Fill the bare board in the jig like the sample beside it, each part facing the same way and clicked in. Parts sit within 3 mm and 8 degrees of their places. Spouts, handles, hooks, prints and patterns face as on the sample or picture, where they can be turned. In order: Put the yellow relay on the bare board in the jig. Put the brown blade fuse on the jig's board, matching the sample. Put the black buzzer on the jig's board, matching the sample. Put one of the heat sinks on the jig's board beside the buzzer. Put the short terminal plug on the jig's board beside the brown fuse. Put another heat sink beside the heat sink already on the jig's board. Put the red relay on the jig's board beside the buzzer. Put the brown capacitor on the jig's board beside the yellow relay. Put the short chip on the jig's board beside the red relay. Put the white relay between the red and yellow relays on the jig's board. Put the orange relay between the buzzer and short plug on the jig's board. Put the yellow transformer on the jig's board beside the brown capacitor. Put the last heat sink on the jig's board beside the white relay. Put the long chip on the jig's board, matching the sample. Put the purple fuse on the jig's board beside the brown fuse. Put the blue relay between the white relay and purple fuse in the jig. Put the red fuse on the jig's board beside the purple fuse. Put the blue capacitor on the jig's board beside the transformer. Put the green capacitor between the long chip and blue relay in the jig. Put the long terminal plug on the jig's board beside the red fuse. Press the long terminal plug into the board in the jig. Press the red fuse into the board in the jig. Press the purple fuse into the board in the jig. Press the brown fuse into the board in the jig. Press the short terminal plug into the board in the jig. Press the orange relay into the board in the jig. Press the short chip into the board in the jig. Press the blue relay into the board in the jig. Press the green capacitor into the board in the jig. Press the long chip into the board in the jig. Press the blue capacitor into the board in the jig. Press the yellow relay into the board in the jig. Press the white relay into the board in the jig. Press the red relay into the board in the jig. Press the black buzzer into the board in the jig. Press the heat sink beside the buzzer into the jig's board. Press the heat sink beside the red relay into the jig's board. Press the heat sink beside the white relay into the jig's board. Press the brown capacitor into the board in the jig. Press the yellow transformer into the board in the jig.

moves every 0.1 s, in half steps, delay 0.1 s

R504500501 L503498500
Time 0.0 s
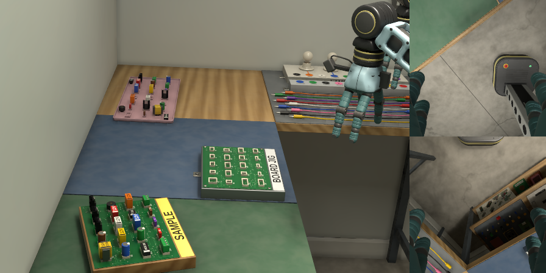C523 R630619647500600500441500419112t519434631i519566631m481566631r481434631e702592650 L581615549500600500559500581112t519566631i519434631m481434631r481566631e633596505

R504494501 L503494500
R503482500e497484500 L504482501e499482501
R503464500e497466500 L504464501e499464501
R503448500e496452499 L504446501e500448503
R506436500e493450493 L504434498e499442507
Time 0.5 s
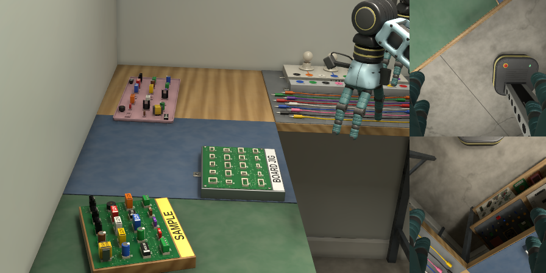C523 R630615647500600500441500419112t519434631i519566631m481566631r481434631e701587650 L581611549500600500559500581112t519566631i519434631m481434631r481566631e633591506

R506436500e493450493 L503436500e499444507
R503440500e493452496 L503440500e497446506
R503446500e496450499 L504446501e497448503
R503450500e499450501 L504448501e499448501
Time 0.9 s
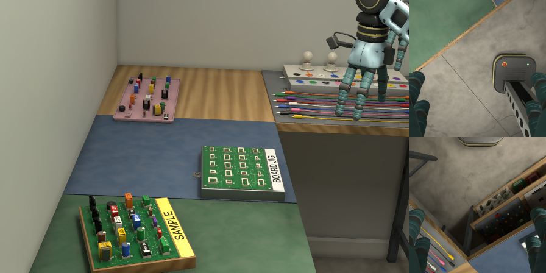C523 R630604647500600500441500419112t519434631i519566631m481566631r481434631e701578649 L581600549500600500559500581112t519566631i519434631m481434631r481566631e633581506

R504460501e503446506 L504458501e498452496
R504474501e503462506 L503472500e498466496
L503488500
hold
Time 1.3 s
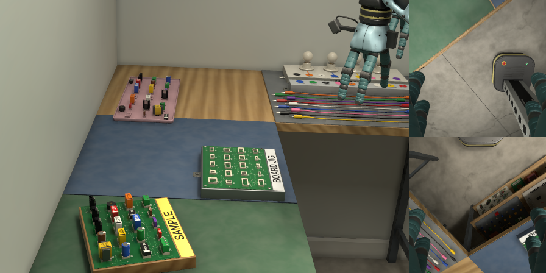C523 R630598647500600500441500419112t519434631i519566631m481566631r481434631e701571650 L581594549500600500559500581112t519566631i519434631m481434631r481566631e633575505

hold
hold
hold
hold
B503498502
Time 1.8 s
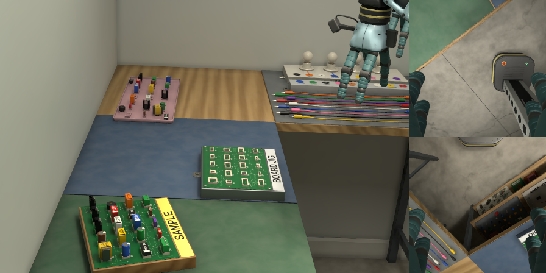C523 R630598647500600500441500419112t519434631i519566631m481566631r481434631e701571650 L581594549500600500559500581112t519566631i519434631m481434631r481566631e633575505

B509495506
B516491511
B523488516
B530484521
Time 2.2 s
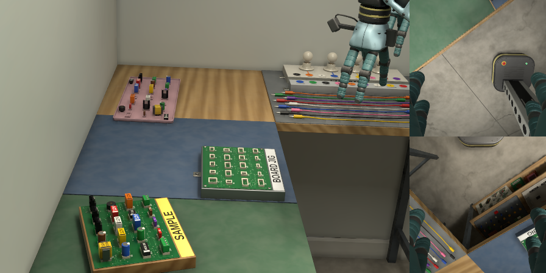C523 R626598649500600500443500418112t519434631i519566631m481566631r481434631e696571656 L580594550500600500557500582112t519566631i519434631m481434631r481566631e632575510

B536481526
B542478530
B547476533
B551473535
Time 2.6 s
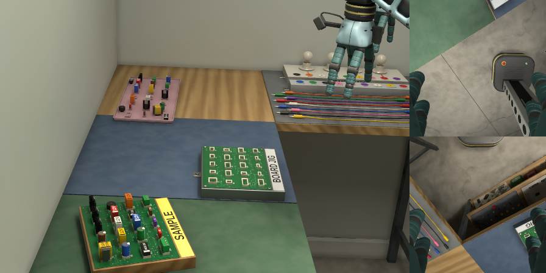C523 R613598657500600500449500414112t519434631i519566631m481566631r481434631e684571667 L574594555500600500551500586112t519566631i519434631m481434631r481566631e630575517

B554472537
B557471539
B558470541
B558470541
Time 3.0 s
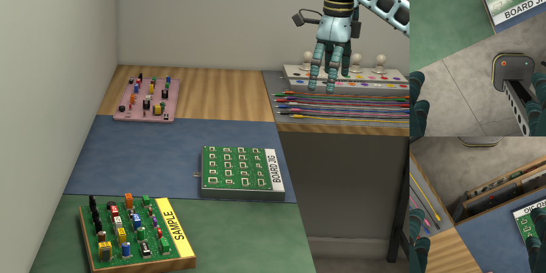C523 R589598669500600500461500408112t519434631i519566631m481566631r481434631e654571690 L563594563500600500539500592112t519566631i519434631m481434631r481566631e622575533

B558471540
B557471539
B554472538
B551474536
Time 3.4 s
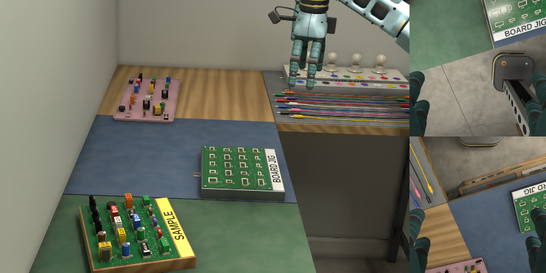C523 R564598677500600500472500404112t519434631i519566631m481566631r481434631e627571705 L552594568500600500528500596112t519566631i519434631m481434631r481566631e614575546

B547476533
B542478530
B536480526
B530484521
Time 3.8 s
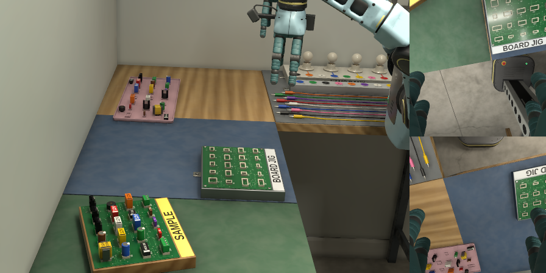C523 R544598681500600500482500402112t519434631i519566631m481566631r481434631e606571715 L542594571500600500518500598112t519566631i519434631m481434631r481566631e608575555

B524487516
B517491512
B510495507
hold
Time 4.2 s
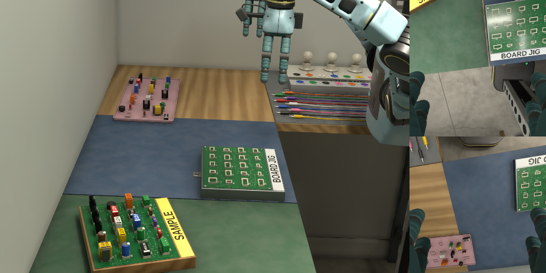C523 R534598682500600500487500401112t519434631i519566631m481566631r481434631e596571718 L538594573500600500513500599112t519566631i519434631m481434631r481566631e604575558

hold
B500499501
B502498502
B503498502
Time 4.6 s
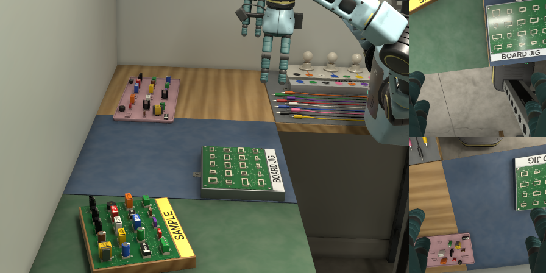C523 R535597681500600500487500401112t519434631i519566631m481566631r481434631e596571718 L539594572500600500513500599112t519566631i519434631m481434631r481566631e604575559

B504498502
B505497503
B506497504
B506497505
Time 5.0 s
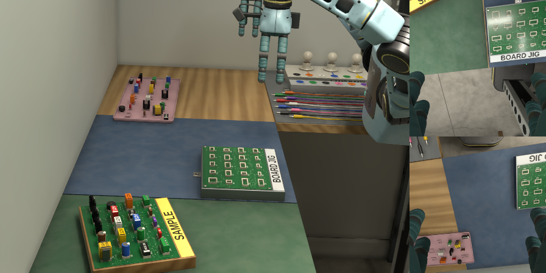C523 R532598682500600500487500401112t519434631i519566631m481566631r481434631e594571719 L537594573500600500512500599112t519566631i519434631m481434631r481566631e603575560

B506497505
B507496505
B508496505
B508495505
